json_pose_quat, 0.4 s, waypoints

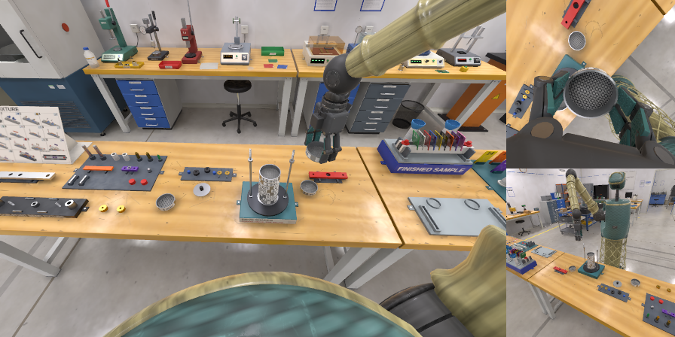R 542 -353 363, 0 0 -100, -100 -6 0, 79. Base. Head -15 46. Camera 127 -22 782, 67 -18 -72, -26 -97 0
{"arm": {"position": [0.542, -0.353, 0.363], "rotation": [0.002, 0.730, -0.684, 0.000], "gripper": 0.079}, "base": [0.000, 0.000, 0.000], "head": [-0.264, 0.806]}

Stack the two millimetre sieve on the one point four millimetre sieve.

{"arm": {"position": [0.586, -0.277, 0.394], "rotation": [0.001, 0.793, -0.610, -0.001], "gripper": 0.068}}
